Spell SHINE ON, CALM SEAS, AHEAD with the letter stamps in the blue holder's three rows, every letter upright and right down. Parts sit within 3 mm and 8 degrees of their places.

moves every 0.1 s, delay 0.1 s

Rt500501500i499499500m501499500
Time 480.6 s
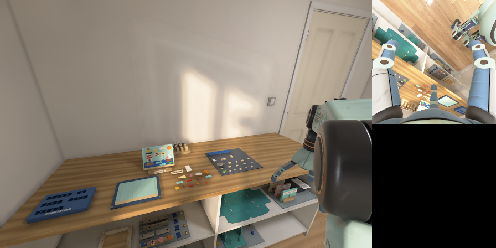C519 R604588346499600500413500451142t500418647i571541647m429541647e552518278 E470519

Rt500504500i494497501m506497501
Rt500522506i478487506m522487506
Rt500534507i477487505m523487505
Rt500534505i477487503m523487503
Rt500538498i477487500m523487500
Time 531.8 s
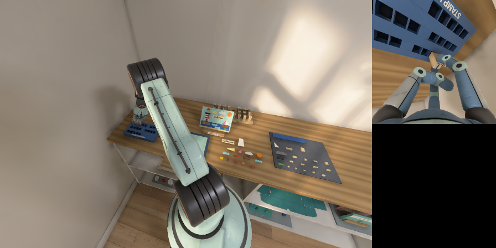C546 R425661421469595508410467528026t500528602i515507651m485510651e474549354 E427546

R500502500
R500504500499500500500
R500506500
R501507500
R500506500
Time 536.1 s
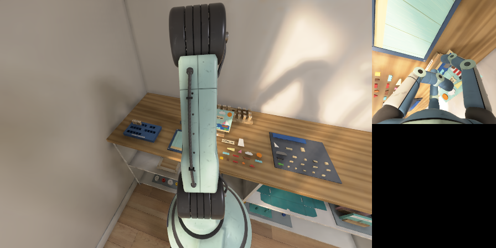C546 R529649392512594531539467586035t500528602i521512647m479512647e512516330 E427546

R557493495500531499500
R563487498499535499500
R557478511499532499500
R546469528500528498500
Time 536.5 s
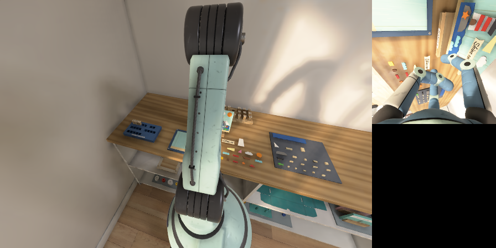C546 R553644391525595521574467559035t500528603i521512647m479512647e519516329 E427546

R533467544500523498500
R524472555500519499500
R520481562500517499500
R519490565500516499500
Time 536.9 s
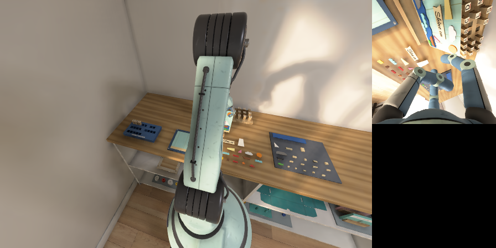C546 R566632413531594512588467533035t500529602i521512647m479512647e523523340 E427546

R519498565500515499500
R519503565500514499500
R518513561501513499500
R517524555501512499500
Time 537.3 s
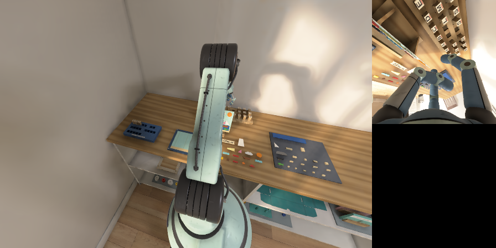C546 R573632437533594504593467516035t500528602i521512647m479512647e528538355 E427546

R513533543501510499500
R508537527501508499500
R504530515501505499500
R502520508501502499500
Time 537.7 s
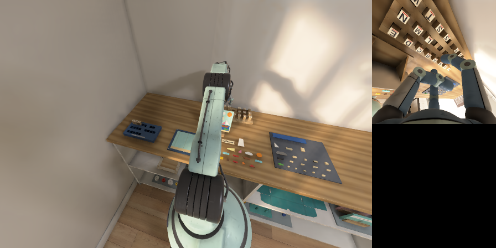C546 R578646453534594499594466502035t500529602i521512647m479512647e534567370 E427546

R501510504501501500500
hold
hold
hold
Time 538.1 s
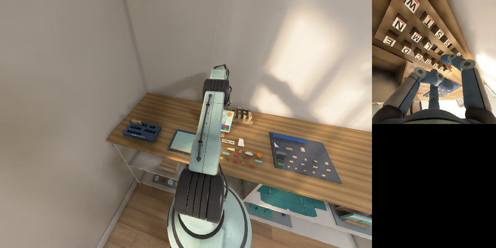C546 R578650454534594499594466500035t500528602i521512647m479512647e535574373 E427546

B502500500
B512500500
B527500500
R497500501500500499500 B541500500
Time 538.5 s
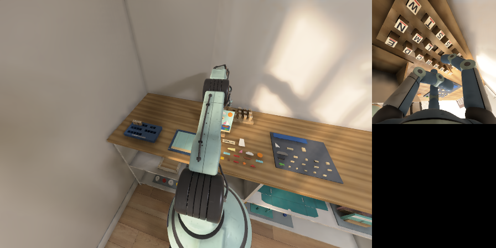C546 R577650455533594500594467500035t500528602i521512647m479512647e533574373 E426546

B546499501
R498500501 B541499501
B528500500
B511500500
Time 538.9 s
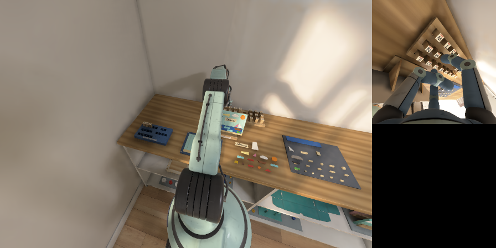C546 R579650454535594499594465500035t500528602i521512647m479512647e538574372 E427546

hold
hold
hold
hold
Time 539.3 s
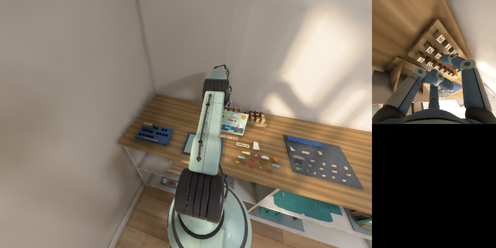C546 R578650455534594500594466500035t500528602i521512647m479512647e534574373 E427546

hold
hold
R501501500
R500505500
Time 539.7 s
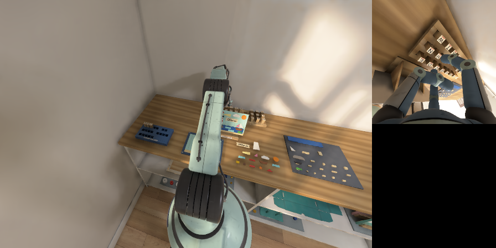C546 R578650455534594500594466500035t500529602i521512647m479512647e535574373 E427546

R500510500
R501519499
R501526499501500500500
R501526500
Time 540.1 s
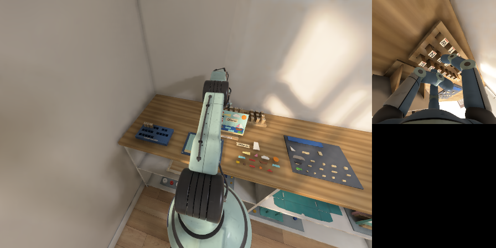C546 R578656454534594500594466500035t500528602i521512647m479512647e535576373 E427546

R500523500
R500517500
R500512500
R500507500
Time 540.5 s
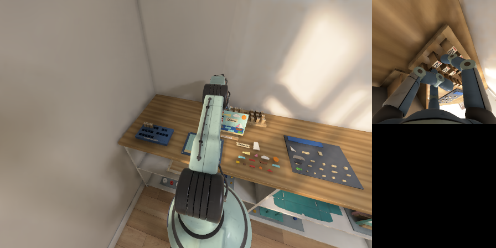C546 R579666454534594500594466500035t500528602i521512647m479512647e535581374 E427546

hold
hold
Ri496497500m504497500
Ri497498501m504498501
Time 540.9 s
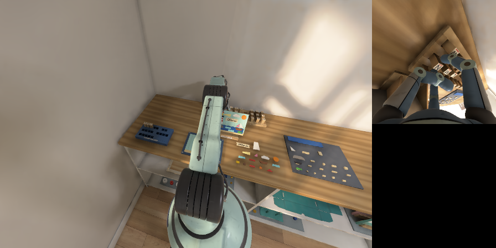C546 R578666454534594500594466500034t500528602i520512647m480512647e535582374 E427546

Ri496498501
Ri496498500m504498500
Ri496498500m504498500
Ri496498500
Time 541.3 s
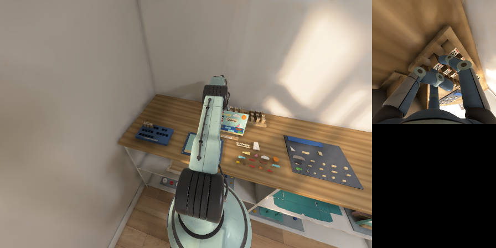C546 R578666454534594500594466500029t500528602i517510648m483510648e535582374 E427546

Ri496498500m504498500
Ri496498500m504498500
Ri496498500m504498500
Rm504499500
Ri495498500m505499500
Ri494498499m506499499
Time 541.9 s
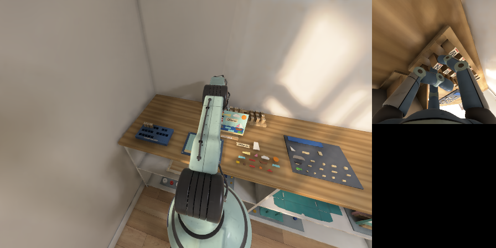C546 R578666454534594500594466500027t500529602i516508650m484508650e535582374 E427546

R500500500
R500495500
R500487500
R500475500500499501500
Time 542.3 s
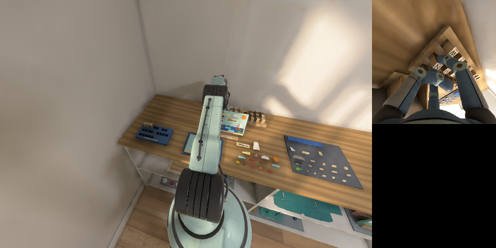C546 R578664454534594500594466500026t500528602i515507650m485508650e535580374 E427546

R500464498500497501500
R498453494500494500500
R496446488500490500500
R493442478499486500500
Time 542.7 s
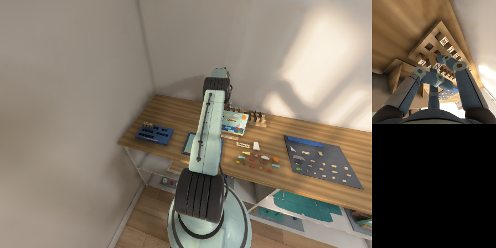C546 R578647453534594503594466507026t500528602i515507650m485508650e534562369 E427546

R491446468499484500500
R487457456499482500500
R483470445499481500500
R481485439499480500500
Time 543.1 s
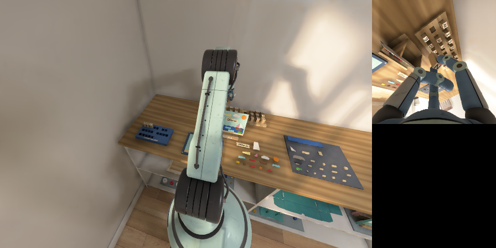C546 R573627437532594511589466530026t500529602i515507650m485508650e527532350 E427546

R481496436499480501500
R482506436499479501500
R482515439499478500500
R483528442498477500500
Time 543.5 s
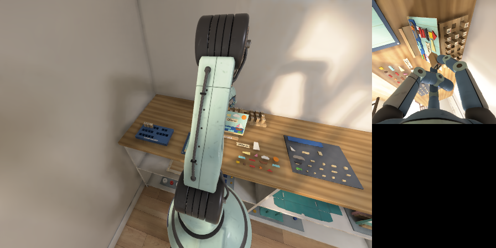C546 R565626410527594521575465557026t500528602i515507650m485508650e522516329 E427546

R482536449498477501500
R475535465499476501500
R467529480499474500500
R461523489499473500500
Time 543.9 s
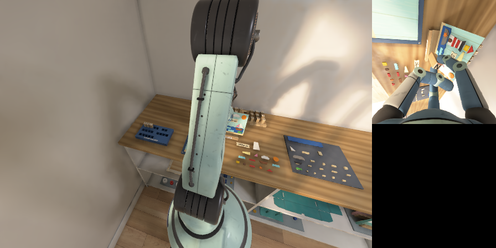C546 R556638392519594528554466577026t500528602i515507650m485508650e521513324 E427546

R457516497499471500500
R455510504499470500500
R450507509499467501500
R442505513500461501500
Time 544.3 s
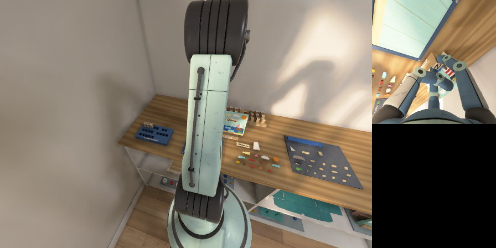C546 R535646390505594533511467594026t500528602i515507650m485508650e516514327 E427546

R437502516500458501500
R434500518500458501500
R435499519500460501500
R435499520500461501500
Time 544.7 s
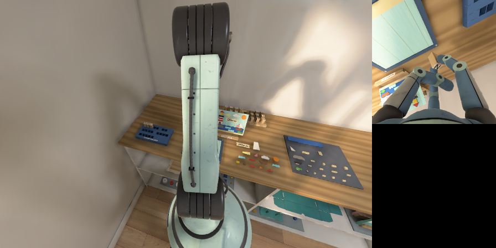C546 R511648396488594531462467587026t500529602i515507650m485508650e510516330 E427546

R435499520500462501500
R435499520500464501500
R435499520500467501500
R436500519500469501500
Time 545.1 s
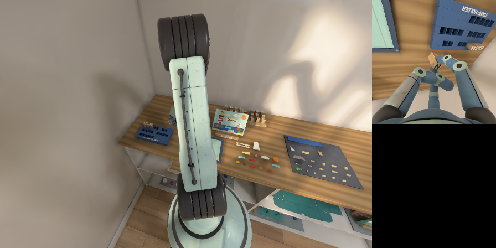C546 R483647404474595519422467553026t500528602i515507650m485508650e502521337 E427546

R442500517500473501500
R451499515500479500500
R464499511500486500500
R477500507500491501500
